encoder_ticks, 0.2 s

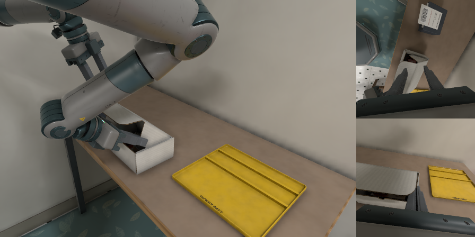R joints 76 15 -139 121 -164 107 151, 531 -169 108, 78 -29 -56, -35 -94 0, 2. L joints 70 25 -82 111 57 -83 2, 590 17 225, 28 -18 -94, 95 16 26, 56. Torso joints 843. Base. Camera 33 -536 502, 80 40 -46, 46 -89 4
2908,2216,471,3424,183,3265,3766,2,2843,2337,1113,3316,2700,1101,2068,56,843,0,0,2048

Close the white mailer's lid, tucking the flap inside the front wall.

2909,2219,474,3424,187,3259,3766,0,2871,2275,1080,3282,2735,1079,1966,56,843,0,0,2048
